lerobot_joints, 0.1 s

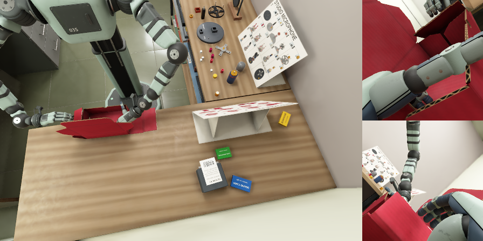R joints 59 58 56 75 -46 -62 -106, 387 -209 885, 7 74 -67, 6 67 74, 52, tips 13 7 105, 18 72 105, 3 72 105, -10 72 102. L joints 66 38 58 91 -10 -6 -101, 430 37 814, -3 -40 -92, -52 79 -32, 45, tips 99 6 38, 18 -52 105, 3 -51 105, -13 -54 102. Torso joints 825. Base. Camera 830 279 1754, -36 8 -93, 19 98 2
{"right_j1.pos": 58.8, "right_j2.pos": 57.6, "right_j3.pos": 55.6, "right_j4.pos": 75.0, "right_j5.pos": -45.9, "right_j6.pos": -62.0, "right_j7.pos": -106.2, "right_grip.pos": 65, "right_thumb_x.pos": 12.9, "right_thumb_y.pos": 6.9, "right_thumb_z.pos": 104.9, "right_index_x.pos": 17.7, "right_index_y.pos": 71.9, "right_index_z.pos": 105.5, "right_middle_x.pos": 3.4, "right_middle_y.pos": 72.1, "right_middle_z.pos": 104.8, "right_ring_x.pos": -10.2, "right_ring_y.pos": 71.9, "right_ring_z.pos": 102.2, "left_j1.pos": 66.5, "left_j2.pos": 38.2, "left_j3.pos": 58.2, "left_j4.pos": 90.9, "left_j5.pos": -9.5, "left_j6.pos": -5.6, "left_j7.pos": -100.8, "left_grip.pos": 56, "left_thumb_x.pos": 99.2, "left_thumb_y.pos": 6.4, "left_thumb_z.pos": 37.8, "left_index_x.pos": 17.9, "left_index_y.pos": -52.3, "left_index_z.pos": 105.3, "left_middle_x.pos": 2.9, "left_middle_y.pos": -50.6, "left_middle_z.pos": 105.0, "left_ring_x.pos": -12.9, "left_ring_y.pos": -54.3, "left_ring_z.pos": 101.9, "t1.pos": 824.7, "forward.pos": 0.0, "left.pos": 0.0, "turn_left.pos": 0.0}

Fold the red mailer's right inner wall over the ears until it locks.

{"right_j1.pos": 55.8, "right_j2.pos": 53.7, "right_j3.pos": 57.3, "right_j4.pos": 72.4, "right_j5.pos": -46.6, "right_j6.pos": -60.5, "right_j7.pos": -106.2, "right_grip.pos": 65, "right_thumb_x.pos": 12.8, "right_thumb_y.pos": 7.3, "right_thumb_z.pos": 105.1, "right_index_x.pos": 17.7, "right_index_y.pos": 71.6, "right_index_z.pos": 104.6, "right_middle_x.pos": 3.4, "right_middle_y.pos": 72.1, "right_middle_z.pos": 104.8, "right_ring_x.pos": -10.3, "right_ring_y.pos": 71.6, "right_ring_z.pos": 102.2, "left_j1.pos": 65.2, "left_j2.pos": 37.7, "left_j3.pos": 58.1, "left_j4.pos": 89.5, "left_j5.pos": -10.6, "left_j6.pos": -6.2, "left_j7.pos": -101.6, "left_grip.pos": 62, "left_thumb_x.pos": 95.3, "left_thumb_y.pos": 10.7, "left_thumb_z.pos": 47.0, "left_index_x.pos": 17.2, "left_index_y.pos": -51.9, "left_index_z.pos": 105.1, "left_middle_x.pos": 3.0, "left_middle_y.pos": -50.8, "left_middle_z.pos": 105.3, "left_ring_x.pos": -12.1, "left_ring_y.pos": -53.7, "left_ring_z.pos": 101.7, "t1.pos": 824.1, "forward.pos": 0.1, "left.pos": 0.0, "turn_left.pos": 0.0}
